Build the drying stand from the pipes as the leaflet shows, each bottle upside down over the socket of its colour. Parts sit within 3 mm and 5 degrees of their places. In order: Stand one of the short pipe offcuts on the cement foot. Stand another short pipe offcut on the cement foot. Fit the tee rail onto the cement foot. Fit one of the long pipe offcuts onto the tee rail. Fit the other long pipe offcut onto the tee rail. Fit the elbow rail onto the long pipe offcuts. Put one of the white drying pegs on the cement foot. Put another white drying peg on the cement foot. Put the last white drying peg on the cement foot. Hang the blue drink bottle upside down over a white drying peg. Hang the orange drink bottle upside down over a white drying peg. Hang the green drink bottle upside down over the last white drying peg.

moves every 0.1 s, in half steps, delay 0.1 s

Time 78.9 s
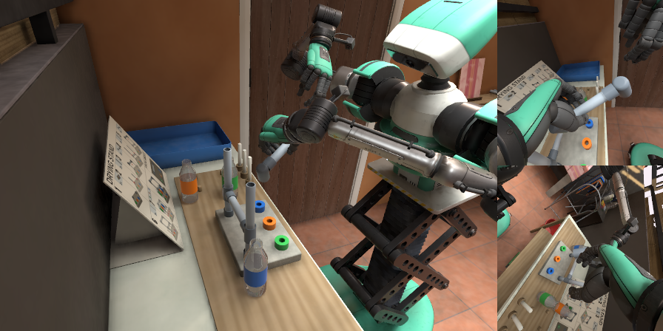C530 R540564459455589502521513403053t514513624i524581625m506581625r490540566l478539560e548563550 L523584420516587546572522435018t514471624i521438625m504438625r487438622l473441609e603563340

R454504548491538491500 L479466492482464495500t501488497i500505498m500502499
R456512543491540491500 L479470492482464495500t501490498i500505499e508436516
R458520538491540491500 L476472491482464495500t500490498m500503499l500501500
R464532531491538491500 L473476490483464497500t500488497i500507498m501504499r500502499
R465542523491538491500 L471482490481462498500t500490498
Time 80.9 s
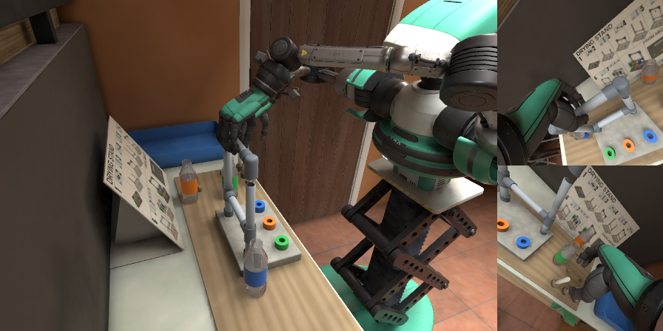C530 R505610481499600502410500457053t514513624i524581625m506581625r490540566l478539560e567572567 L495578409500600502594499534019t514472624i521438625m504438626r487438622l473442609e592529374

R495540503497508499500
R501520502 Lt500493498i500503499m500502499
Lt501491498i500504499
Lt501490498r500501499
Lt501489498i500506499m500503499r500502499
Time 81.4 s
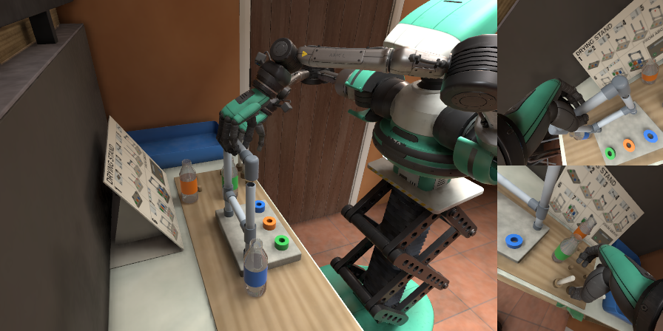C530 R503619482500600500406500465053t514513624i524581625m506581625r490540566l478539560e567573567 L495578409500600502594499533018t515471624i521438625m504438626r487438622l473442609e593529374

Lt500489497
R500500500 Lt500491498r501500500
L500500500t499495498i500504498m501502499
L503508501500504500500t499496499i500504499
L503516501501506502500t499497499i500503499
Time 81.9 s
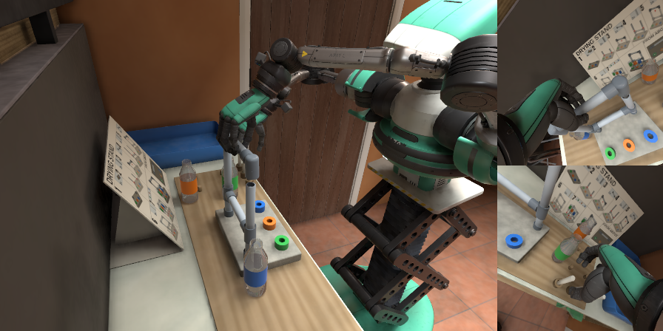C530 R502619482500600500406500465053t514513624i524581625m506581625r490540566l478539560e567573566 L495578409500600502594499533018t515471624i521438626m504438626r488438622l473442609e593529374

L503520501504506503500t500494499
L502516499504506503500t500492499i500504499
L502510499t500492498
R500498500 L503504501500502500500t500493499i500503499
Lt500495499
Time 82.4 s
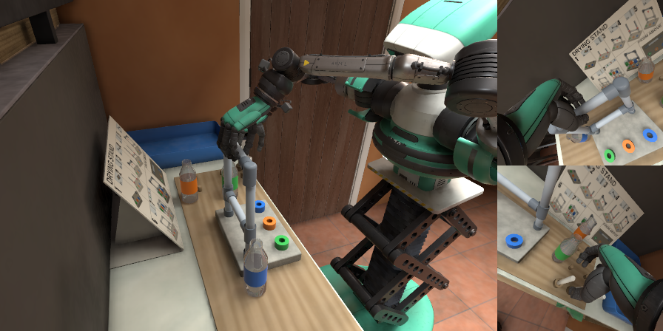C530 R502619482500600500407500465053t514513624i524581625m506581625r490540566l478539560e567574566 L495582409499600503596500529018t515471625i521438626m505438625r488438622l473442609e593530371

L500498500t500496499i499502499m500501500
Lt500497499
hold
L500498500501498497500i500502500
L499500498502494495500t501494499
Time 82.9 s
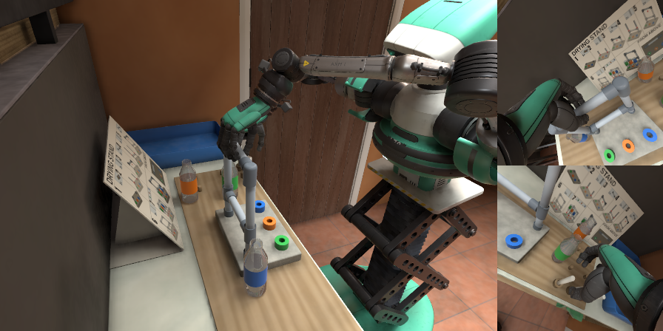C530 R502619482500600500406500465053t514513624i524581625m506581625r490540566l478539560e567574566 L495583409499600503596500529019t515472625i521438625m505438626r488438622l473442609e593530371

L497500499501492493500t501493498i500503499
Lt500494499
L500498500t500496499i500503499
Lt500495499
hold
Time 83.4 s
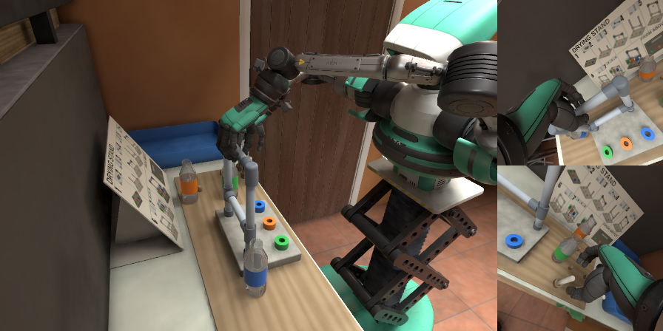C530 R502619482500600500407500465053t514513624i524581625m506581625r490540566l478539560e567574566 L495583409503600504595496532018t515471625i521437625m505438626r488438622l473442609e591531372

hold
hold
L500500500501500502500t500489497i500506498m500503498r500501500
L503500501500502504500t501480494i500511497m500506498r500502499
Lt502474490i499514495m500507497r500503499
hold
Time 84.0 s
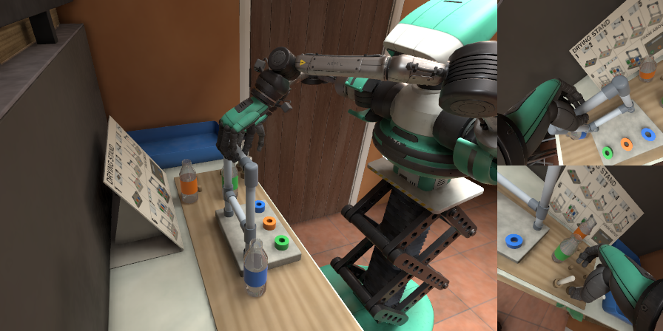C530 R502619482500600500407500465053t514513624i524581625m506581625r490540566l478539560e567574566 L495583408501600504595498532017t515470624i521438625m504438625r488438622l473442609e592531372

L500498500t502475491i499515495m500508497
Lr500503499
hold
hold
L502500499499506503500
